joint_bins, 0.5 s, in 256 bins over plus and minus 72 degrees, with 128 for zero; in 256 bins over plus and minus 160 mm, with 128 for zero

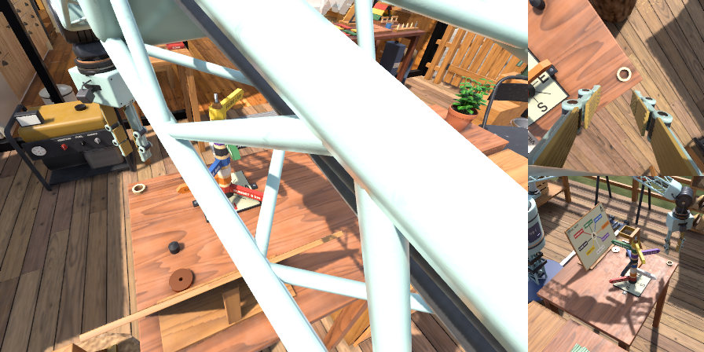R joints -13 65 49 -1 66 58, 1059 235 155, 0 -2 -100, 70 71 -1, 58. Torso joints 148. Base. Camera 350 144 617, 66 -32 -68, -41 -91 3

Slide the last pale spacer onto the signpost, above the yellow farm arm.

126 136 127 129 122 130 84 128 128 128 128
